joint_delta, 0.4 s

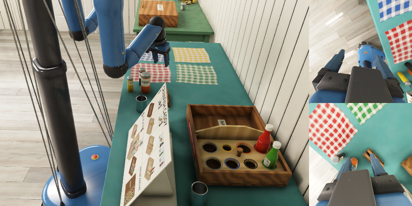R joints -22 -5 119 0 -99 0, 427 -79 181, 25 9 -96, 37 -93 1, 58. L joints 32 0 113 0 -113 -15, 370 400 167, 0 0 -100, 30 -95 0, 94. Torso joints 801. Base. Camera -358 -1095 799, 49 66 -57, 82 -57 4

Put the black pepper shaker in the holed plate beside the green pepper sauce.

R357496470493525539500 B500500500
